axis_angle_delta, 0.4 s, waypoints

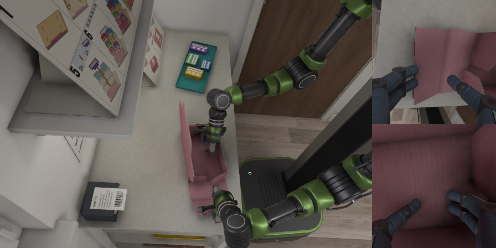R 515 -41 821, 14 -1 -99, 7 -100 2, 39, tips 0 -28 145, 12 28 146, -12 28 146. L 517 223 858, 2 -30 -95, 7 -95 30, 44, tips 0 29 146, 12 -32 147, -12 -32 147. Base. Camera 712 508 1823, -10 -55 -83, -99 8 7

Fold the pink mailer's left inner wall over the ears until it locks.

right position: 0.0 -0.1 -1.3; rotation: 0.73 -0.67 0.12 1.1; gripper: 5.0; thumb: 0.0 -0.6 0.1; index: 0.0 0.0 0.0; middle: 0.0 0.5 0.3
left position: 0.3 -3.2 2.6; rotation: -0.94 0.27 -0.22 0.5; gripper: 3.4; thumb: 0.0 0.0 0.0; index: 0.0 0.9 -0.2; middle: 0.0 1.0 -0.2
base: 0.0 -0.1 0.0
